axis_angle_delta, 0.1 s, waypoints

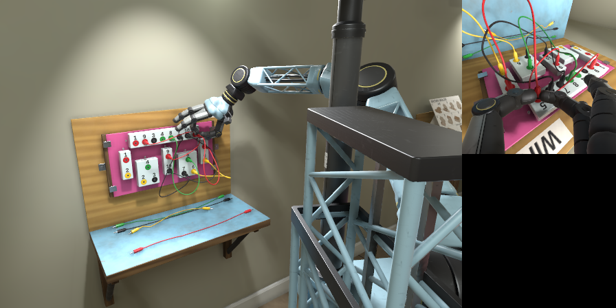R -372 810 1065, -66 14 -74, -73 -38 57, 4, tips 0 -17 160, 30 94 176, 0 10 162, -30 94 176. Base. Camera -343 -390 1342, 8 95 -29, 100 -9 -1

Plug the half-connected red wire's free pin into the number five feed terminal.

position: -0.2 0.4 0.0; rotation: 0.02 0.06 -1.00 0.1; gripper: 0.0; thumb: 0.0 1.8 -1.2; index: 0.0 0.0 0.0; middle: 0.0 -2.7 -1.9; ring: 0.0 0.0 0.0
base: 0.0 0.0 0.0
